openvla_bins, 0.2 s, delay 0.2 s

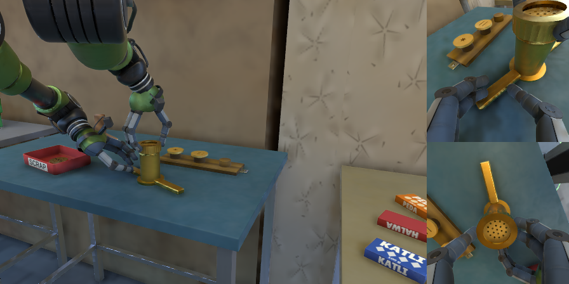R -170 3 786, -2 96 27, -76 16 -63, 54, tips 0 -38 146, 12 33 146, -12 33 146. L -240 61 854, 75 54 38, 11 47 -88, 29, tips 0 24 146, 12 -23 146, -12 -23 146. Base. Camera 328, 1 -96 -28

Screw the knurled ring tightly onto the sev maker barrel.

128 128 129 127 210 152 79 128 128 128 128 128 128 128 128 128 128 128 128 128 128 128 62 128 128 128 128 128 128 128 128 129 128 128 128
